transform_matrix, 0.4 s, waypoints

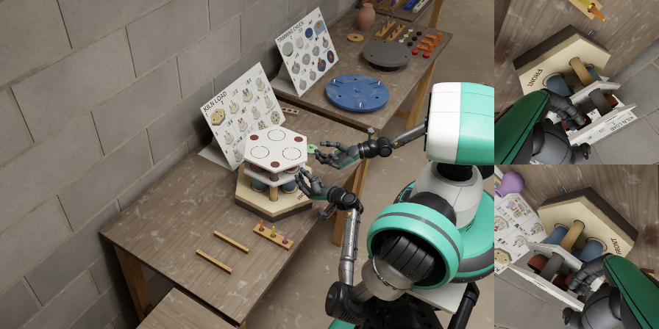R 468 -276 226, 80 48 35, 29 19 -94, 26, tips 15 26 124, 24 68 125, 7 67 125, -10 40 66, -21 39 59. L 458 -119 230, 89 -29 35, -33 13 94, 25, tips 15 -27 125, 24 -67 125, 7 -67 125, -10 -40 66, -21 -40 59. Base. Camera -33 894 1322, 42 -59 -68, -82 -57 -1
right matrix: 0.520 0.287 0.805 0.468 -0.854 0.194 0.482 -0.276 -0.018 -0.938 0.346 0.226; gripper: 0.026; thumb: 0.015 0.026 0.124; index: 0.024 0.068 0.125; middle: 0.007 0.067 0.125; ring: -0.010 0.040 0.066; little: -0.021 0.039 0.059
left matrix: 0.314 -0.327 0.891 0.458 0.949 0.129 -0.287 -0.119 -0.021 0.936 0.351 0.230; gripper: 0.025; thumb: 0.015 -0.027 0.125; index: 0.024 -0.067 0.125; middle: 0.007 -0.067 0.125; ring: -0.010 -0.040 0.066; little: -0.021 -0.040 0.059
base: 0.000 0.000 0.000

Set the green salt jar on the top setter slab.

right matrix: 0.519 0.287 0.805 0.469 -0.854 0.194 0.482 -0.276 -0.018 -0.938 0.346 0.226; little: -0.022 0.039 0.059
left matrix: 0.313 -0.325 0.892 0.459 0.949 0.128 -0.287 -0.118 -0.021 0.937 0.349 0.229; index: 0.024 -0.068 0.125; middle: 0.007 -0.068 0.125
